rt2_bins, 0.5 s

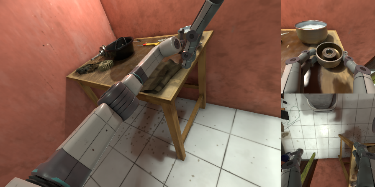R 561 68 251, 0 0 -100, 0 100 0, 126, tips 0 -75 146, 12 74 147, -12 74 147. L 1089 334 28, 92 -5 -40, -6 -100 -1, 67, tips 0 45 150, 12 -40 150, -12 -37 151. Camera 350 59 374, 51 60 -62, 54 -78 -31

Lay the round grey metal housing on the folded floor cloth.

0 128 128 128 128 128 128 0 128 128 128 128 128 128 128 128 128 94 139 162 128 128 128 151 128 128 128 128 128 128 128 128 128
